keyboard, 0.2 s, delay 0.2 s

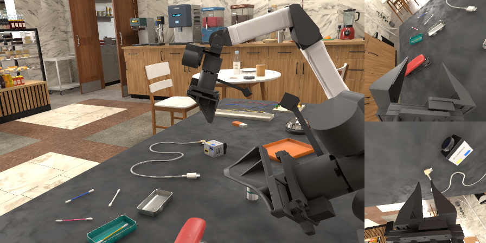R 78 284 981, -30 95 -7, -20 -14 -97, 24. L 87 239 465, -79 51 33, 61 63 48, 75. Camera 365, -1 28 96, 100 5 0

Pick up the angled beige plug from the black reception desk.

R> a2 f8 s4 i2 q3 l5
